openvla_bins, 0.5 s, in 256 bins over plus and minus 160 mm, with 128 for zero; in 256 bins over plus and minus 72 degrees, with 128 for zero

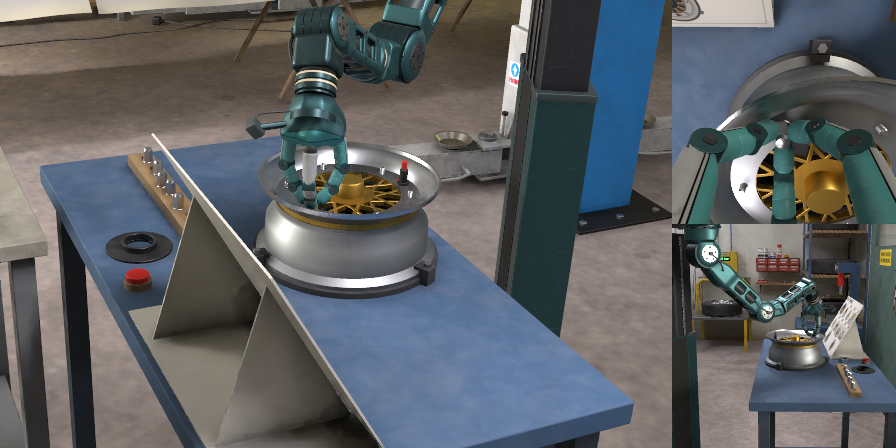R -36 -40 1639, -4 90 44, 8 -44 90, 11, tips 0 -14 152, 11 6 151, -12 7 152. Base. Camera 813, 4 -90 -44

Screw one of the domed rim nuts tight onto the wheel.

128 123 126 132 54 92 26 128 125 129 133 130 130 124 130 130 128 128 128
